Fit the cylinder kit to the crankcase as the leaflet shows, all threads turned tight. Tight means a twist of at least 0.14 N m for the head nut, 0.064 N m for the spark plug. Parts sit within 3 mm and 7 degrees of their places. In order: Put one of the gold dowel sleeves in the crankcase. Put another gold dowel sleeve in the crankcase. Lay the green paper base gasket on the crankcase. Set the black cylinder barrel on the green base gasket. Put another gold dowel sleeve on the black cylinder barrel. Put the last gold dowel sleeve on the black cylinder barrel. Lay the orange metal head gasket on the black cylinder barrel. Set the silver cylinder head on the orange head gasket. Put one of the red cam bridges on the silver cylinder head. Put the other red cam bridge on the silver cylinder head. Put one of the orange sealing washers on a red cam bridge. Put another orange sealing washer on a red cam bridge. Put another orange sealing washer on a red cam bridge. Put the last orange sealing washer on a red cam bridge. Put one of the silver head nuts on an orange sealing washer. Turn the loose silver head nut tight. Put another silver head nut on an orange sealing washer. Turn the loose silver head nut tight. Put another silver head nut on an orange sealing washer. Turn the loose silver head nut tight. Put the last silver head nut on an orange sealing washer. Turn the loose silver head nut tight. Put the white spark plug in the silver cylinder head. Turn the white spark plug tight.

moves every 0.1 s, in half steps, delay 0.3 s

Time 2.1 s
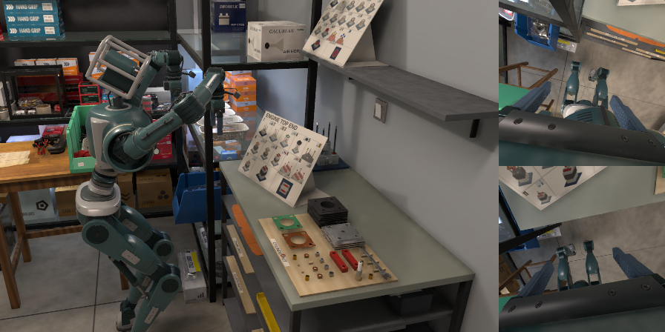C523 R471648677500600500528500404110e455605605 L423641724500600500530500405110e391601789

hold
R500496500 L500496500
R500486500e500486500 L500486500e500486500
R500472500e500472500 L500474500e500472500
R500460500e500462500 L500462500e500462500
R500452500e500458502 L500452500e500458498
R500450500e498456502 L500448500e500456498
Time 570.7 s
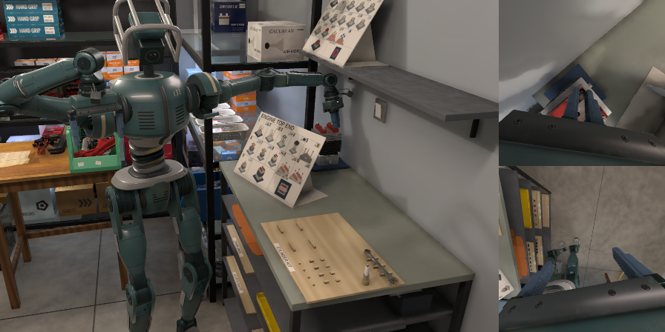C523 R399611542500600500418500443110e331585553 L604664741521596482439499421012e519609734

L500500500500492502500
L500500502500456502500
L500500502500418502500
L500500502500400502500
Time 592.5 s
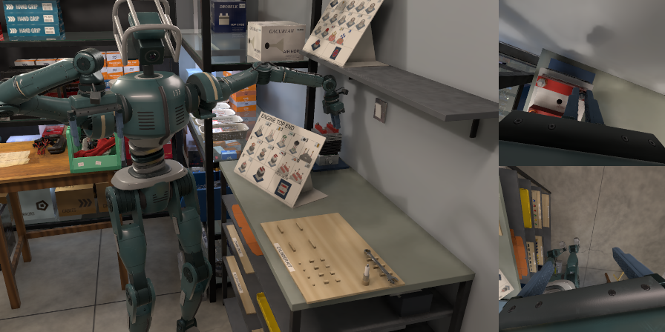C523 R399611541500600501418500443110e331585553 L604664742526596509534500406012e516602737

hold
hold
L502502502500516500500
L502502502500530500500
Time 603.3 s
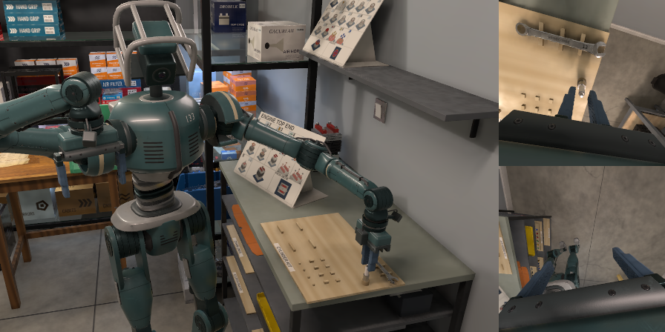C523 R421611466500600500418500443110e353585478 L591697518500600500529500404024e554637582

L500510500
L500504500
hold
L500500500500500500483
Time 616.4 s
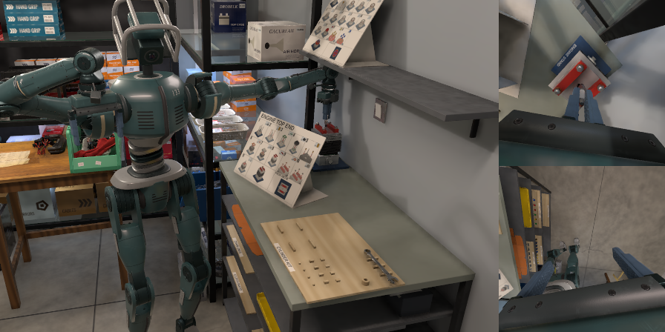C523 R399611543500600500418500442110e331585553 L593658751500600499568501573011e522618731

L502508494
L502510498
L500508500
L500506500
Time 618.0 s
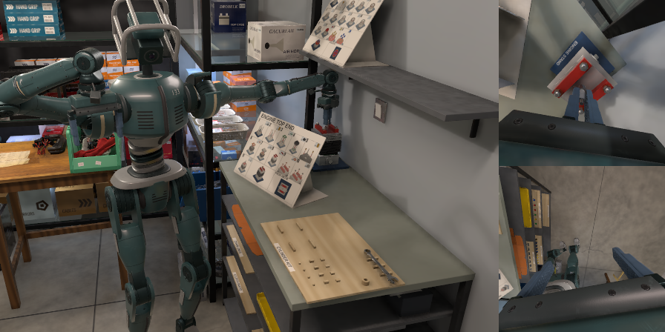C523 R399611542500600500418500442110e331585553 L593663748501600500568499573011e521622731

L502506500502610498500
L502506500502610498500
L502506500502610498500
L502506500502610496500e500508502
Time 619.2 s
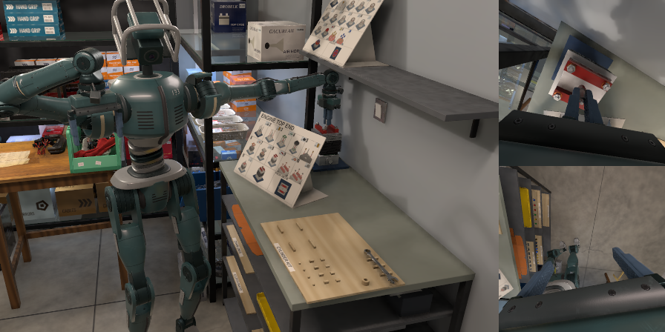C523 R399611542500600500418500442110e331585553 L594663748500600501533500406010e521619731

L500508498498610498500e496510502
L500508498500612498500
L498508498500612498500
L498508498500612498500
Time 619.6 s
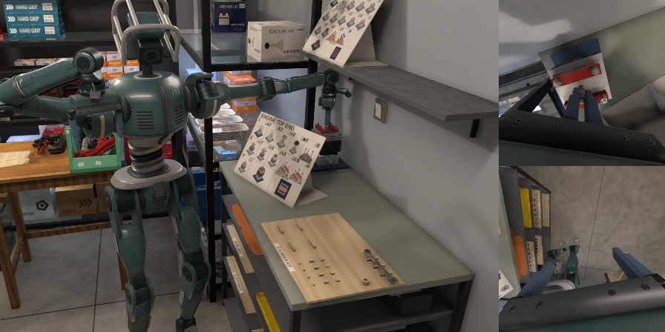C523 R399611542500600500418500442110e331585553 L594663748501600500454501411010e521619732

L498508500500610498500
L498508500500610498500
L500508500502612498500
L500508500502612496500
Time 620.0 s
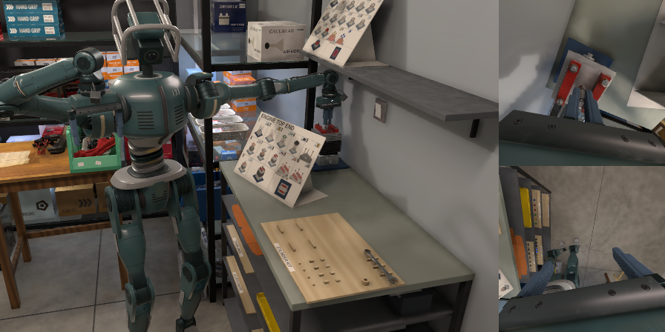C523 R399611543500600500418500442110e331585554 L593663748501600500404501473010e521619732

L500508500500610496500
L500508500500604498500e496508504
L500508500500566498500
L500508500498526498510
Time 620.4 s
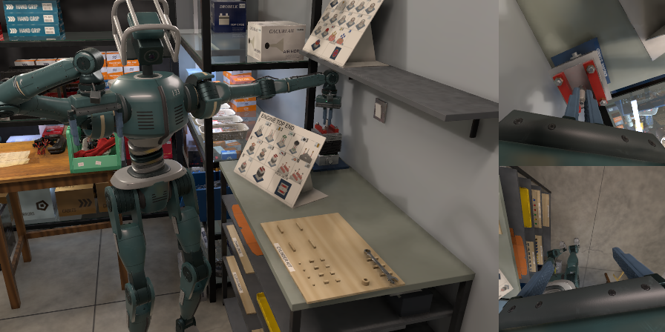C523 R399611542500600500418500442110e331585553 L593663748500600500414500551010e521618732

hold
hold
hold
L500498498500492498500
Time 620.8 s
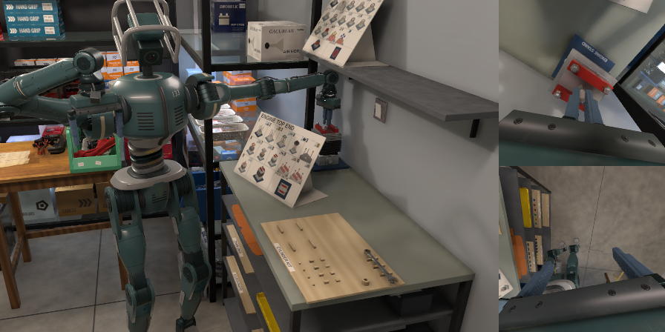C523 R399611542500600500418500442110e331586554 L593664748500600500441500580015e520619733

L500498498500450500500
L500500500498406502500
L502500500498386502500
L502500502498382502500
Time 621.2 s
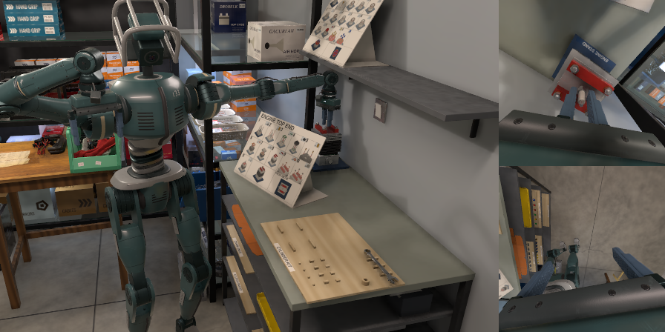C523 R399611542500600500418500442110e331586554 L593664748501600500435501576020e520619733

L500500500498382502500e500506496
L498500500498382502500
L500500500498382502500
L500502502500382502500
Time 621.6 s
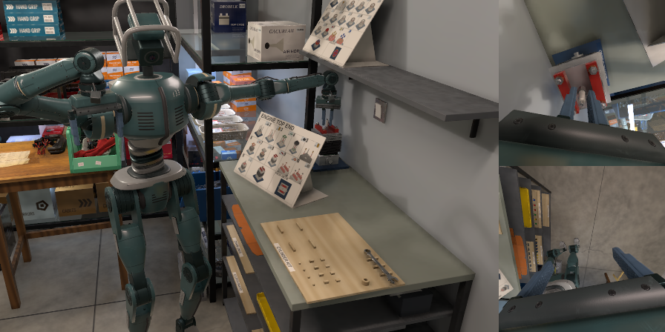C523 R399611542500600500418500442110e331586554 L593664748501600500400501503020e520620733

L502500498498382502500
L500500500498382502500e502506496
L500500500498380502500
L500500500498380502500
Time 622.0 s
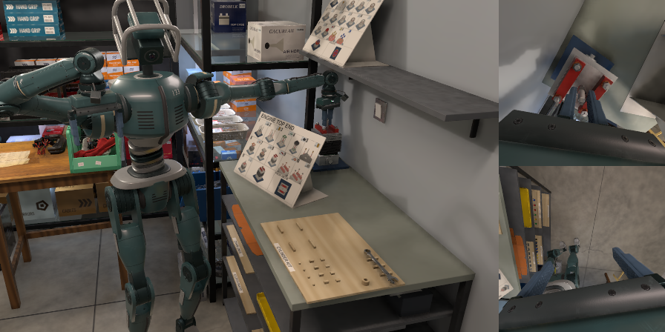C523 R399611543500600500418500442110e331585554 L593664748501600500433501425020e520620733

L500500502498382502500
L500500500498382502500
L500500500498382502500
L500500500498382502500e502508496
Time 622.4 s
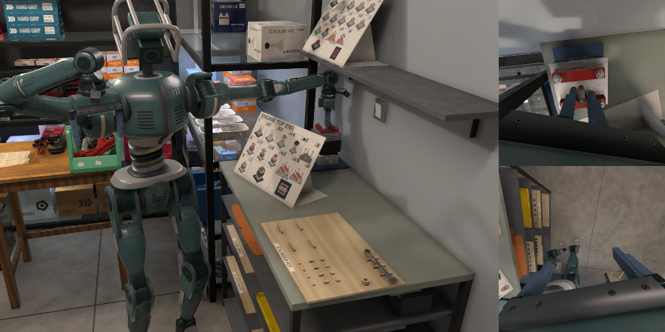C523 R399611543500600500418500442110e331585553 L593664748501600500516500401020e520621732

L500500500498382502500
L500500500498382502500
L500498500498382502500
L500500500498382502500
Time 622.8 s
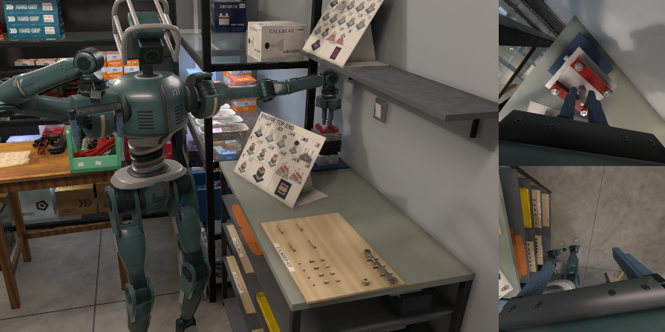C523 R399611543500600501418500442110e331585553 L593664748501600500586499449020e521622732

L500500500498380502500
L500500500498384502500e502508496
L500500502500400502500
L500500500500420502500
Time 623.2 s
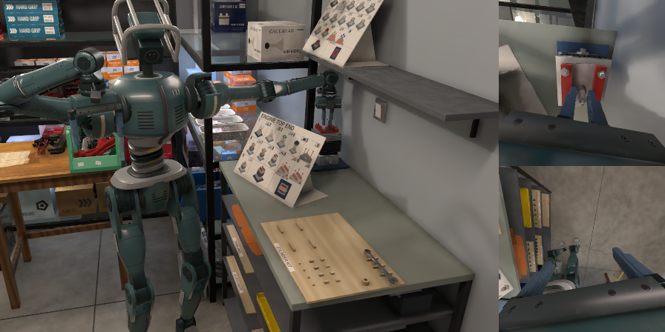C523 R399611543500600500418500442110e331585553 L593664748501600500594499533020e521621732

L500500500500454500500
L500500500500484500500
hold
hold
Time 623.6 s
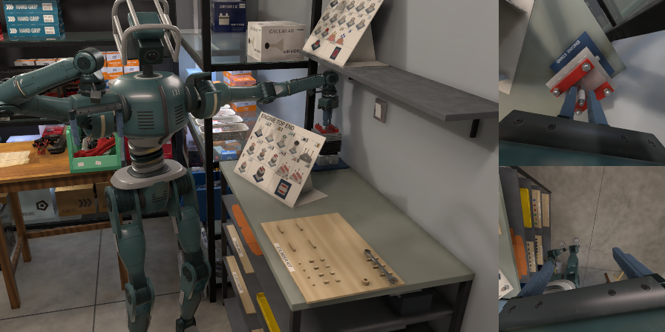C523 R399611543500600500418500442110e331585553 L593664748501600500553500585020e521622731

L500500500500500500480
hold
L502498500
hold
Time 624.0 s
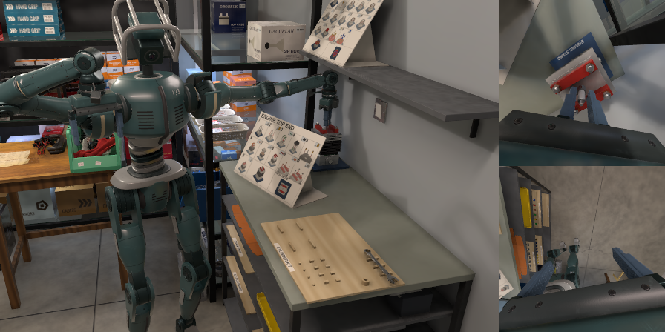C523 R399611543500600500418500442110e331585553 L593664748501600500550500587020e521622731

L502498500500508500500
L502498500500548498500
L502498500500592498500
L502500500502612498500
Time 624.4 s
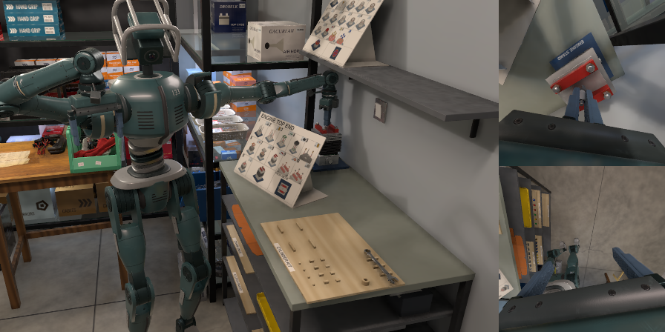C523 R399611542500600501418500442110e331585553 L593664748501600500550500586010e521622731

L502500500502614496500
L502500500502614496500
L502500500502616496500e498504502
L502500500502616496500
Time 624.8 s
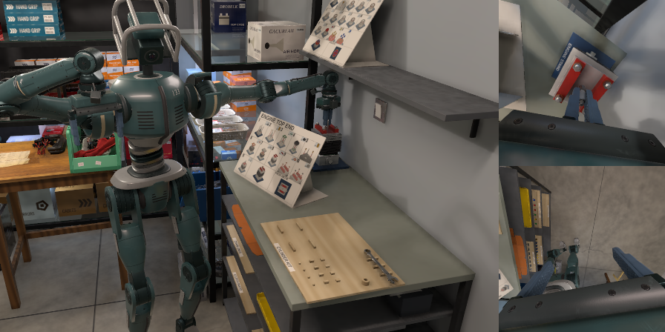C523 R399611543500600500418500442110e331585553 L593664748501600500588500547010e521621731

L500500500502616496500
L500500500502614496500
L500500500500614496500
L500500500500616496500
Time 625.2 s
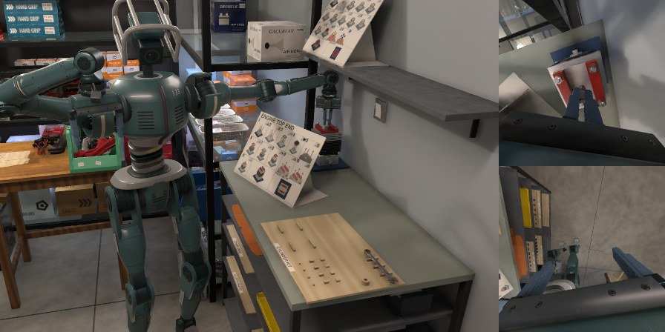C523 R399611543500600500418500442110e331585554 L593664748500600500589500455010e521620732

L500500500500616496500e500506502
L500500500500614496500
L500500500500614496500
L500500500500616498500
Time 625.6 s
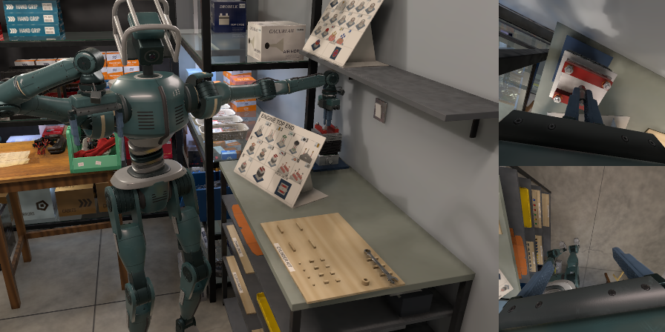C523 R399611542500600500418500442110e331585553 L593664748500600500524500403010e521620732

L500500500500616498500
L500500500500614498500
L500500500500614496500
L500500500500614496500
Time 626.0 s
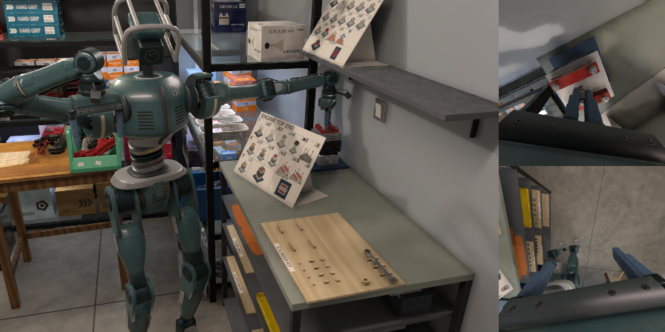C523 R399611542500600500418500442110e331585553 L593664748500600500443500418010e521619732

L500500500502616496500e500508502
L502500500502616496500
L502500500502616496500
L502502500502616496500
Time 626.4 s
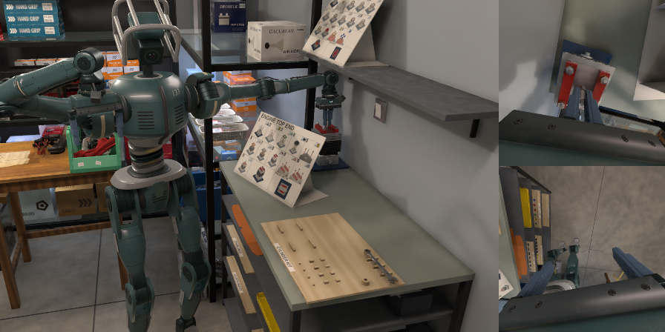C523 R399611543500600500418500442110e331585554 L593664748500600500401500488010e521619732

L502502500500606496500
L502500500500568496500
L502500500500526496510
hold
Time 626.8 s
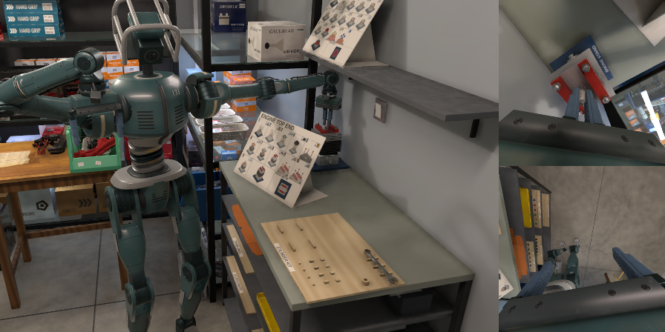C523 R399611543500600500418500442110e331585553 L593664748500600500426500567010e521618732

hold
hold
L502500500498490500500
L500500500498450500500
